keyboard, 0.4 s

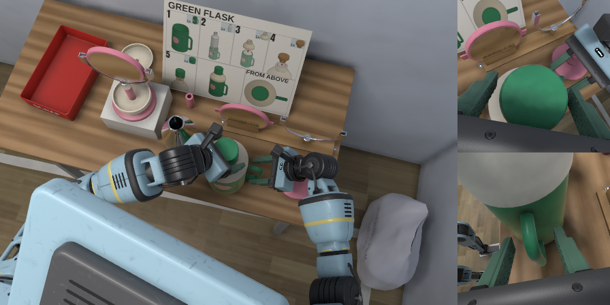R 74 1168 301, -72 68 12, 18 1 98, 50. L -1 1042 321, 52 77 38, 58 1 -82, 88. Base. Camera 2024, 0 96 29, 100 0 0

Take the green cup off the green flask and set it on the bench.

R> a3 f3 w1 L> d2 f3 w1
